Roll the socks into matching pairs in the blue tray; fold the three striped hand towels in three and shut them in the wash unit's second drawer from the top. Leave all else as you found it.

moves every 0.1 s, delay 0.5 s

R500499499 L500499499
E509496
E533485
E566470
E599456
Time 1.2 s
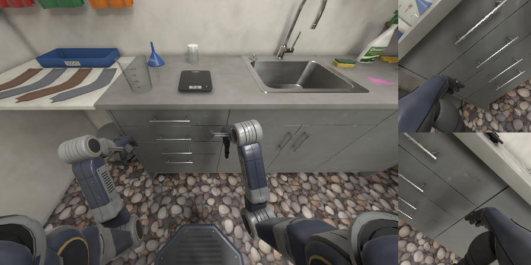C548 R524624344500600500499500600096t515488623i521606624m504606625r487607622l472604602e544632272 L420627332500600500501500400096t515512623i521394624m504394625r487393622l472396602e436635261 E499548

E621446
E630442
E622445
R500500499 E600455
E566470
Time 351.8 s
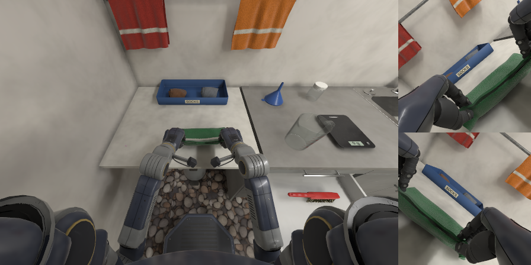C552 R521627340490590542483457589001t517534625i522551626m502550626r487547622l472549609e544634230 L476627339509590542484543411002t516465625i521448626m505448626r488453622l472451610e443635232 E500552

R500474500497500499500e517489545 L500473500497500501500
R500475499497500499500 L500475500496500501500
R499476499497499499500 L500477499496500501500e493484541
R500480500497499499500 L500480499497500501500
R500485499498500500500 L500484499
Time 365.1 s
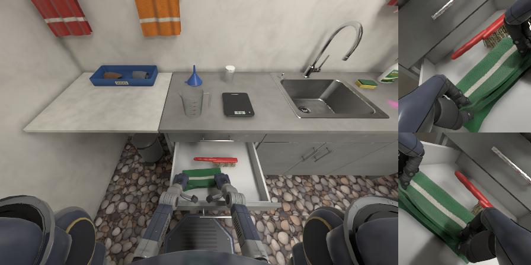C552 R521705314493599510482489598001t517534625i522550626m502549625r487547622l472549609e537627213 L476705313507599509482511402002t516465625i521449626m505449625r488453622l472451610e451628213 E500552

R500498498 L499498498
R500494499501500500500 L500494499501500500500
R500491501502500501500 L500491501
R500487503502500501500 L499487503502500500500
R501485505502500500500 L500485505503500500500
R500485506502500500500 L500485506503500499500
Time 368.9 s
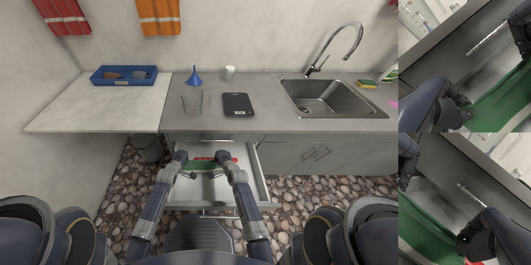C552 R521679340490596527484471594001t517534625i522551626m502549626r487547622l472549609e541633225 L476679340510596527483529406002t516465625i521448626m505449626r488453622l472451610e446633226 E500552

R500506489 L500506490
R500506485 L500506486499500500500
R500505484499499500500e491495487 L500505483
R500504481498499500500e491495486 L500504481498500500500
R500503480498500499500 L500503479
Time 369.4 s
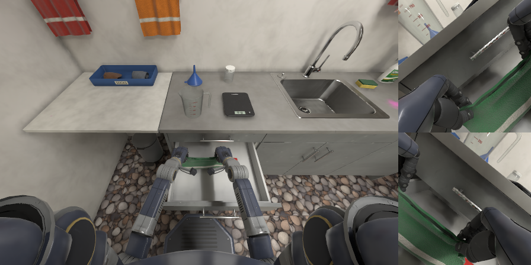C552 R521676343490596527484471594001t517534625i522551626m502549626r487547622l472549609e542634227 L476676342510596527483529406002t516465625i521448626m505449626r488453622l472451610e445634229 E500552

R500504480497500499500 L499504479497500501500
R500505480497500500500 L500505481497500501500
R499507481497500500500 L500507482497500501500e507493487
R500510482496500499500 L500509482497500501500
R500511483496500499500 L500511483496500501500
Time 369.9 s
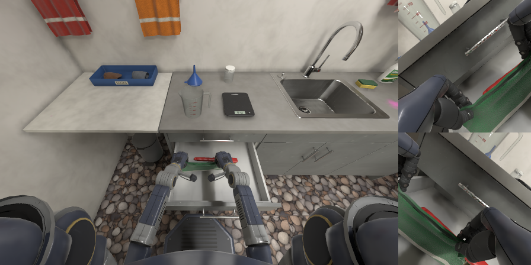C552 R521679335490596526483473595001t517534625i522551626m502549626r487547622l472549609e539631221 L476679335510596525483527405002t516465625i521448626m505449626r488453622l472451610e447632222 E500552

R500512484497500499500 L500512484496500501500
R500512486497500499500 L500512486497500500500
R500512487497500499500 L500513487497501500500
R500513488496499499500 L500513488497501501500
R500514489496499499500 L500514488497500501500
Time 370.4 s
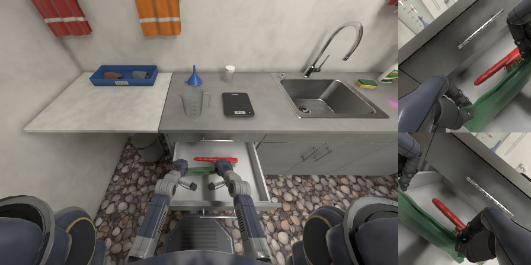C552 R520683325491598520483478596001t517534625i522551626m502549626r487547622l472549609e536628213 L476683325509598520482522404002t516465625i521449626m505449626r488453622l472451610e450628214 E500552

R500514491497500500500 L500514490497500501500
R500514492497500500500 L500513492497500501500
R500513493 L499512493497500500500
R500512494498500499500 L500513494497500500500
R500512494498500499500 L500513495
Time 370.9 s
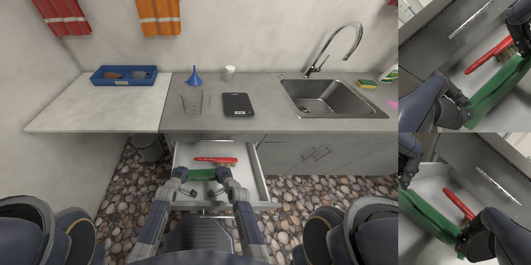C552 R521691316493599513481486597001t517534625i522551626m502549625r487547622l472549609e535626210 L476691316508599514481515403002t516465625i521449626m505449626r488453622l472451610e451626210 E500552

R500512495498500499500 L500512495498500501500
R500511496498500500500 L500510496
R500509498 L500509497498500500500
R500507499499500500500 L500507498
R500506499 L500506499
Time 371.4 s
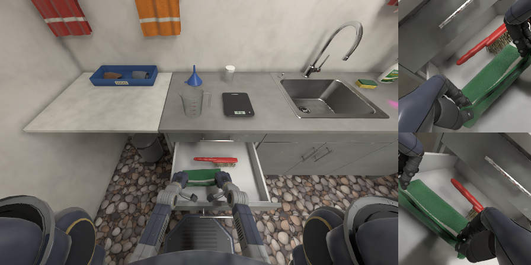C552 R520698312493599508481490598000t517534625i522550626m502549625r487547622l472549609e536626210 L476698312507599508481509402002t516465625i521449626m505449626r488453622l472451610e451627210 E500552

hold
hold
hold
R500499499499500499500t502535484r500501500 L499500497499500501500t503465484i498519491
R500499498498500499500t501523491i498492497m502499498r499508501l498507501 L499499495498500501500t502477491i499508497m499500498r499492501l499494501
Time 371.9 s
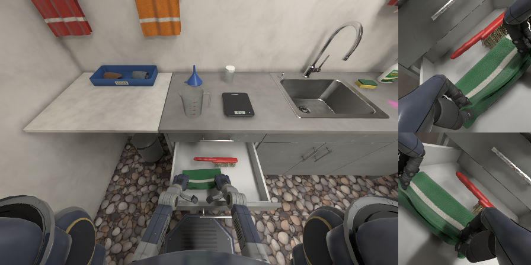C552 R520703311493600506481493598000t517534625i522550626m502549625r488546622l472549609e536626211 L476703311507600506481507402002t516465625i521449626m505449625r488453622l472451610e451627211 E500552

R501499498t499500498i499511501m501515501r498524503l498518502 L500499495t500501499i500490501m499489500r499481501l498481501
R501498499t498484499i500525500m501523501r499530501l500525500 L500499496t499517499i500476500m499478501r499473501l499474500
Rt498479500i499524499m501523500r500519499l502521499 L500499497t499521499i500477498m500481500r500481500l501481499
R500499499t499482500i499518498r502506497 Lt499518500i500482498m500487500r501492499l501490499
R499499499t500493500i500507499m501508499r501504498l501507499 L500498500t500507500i500493499m500492499r501494499l501493499
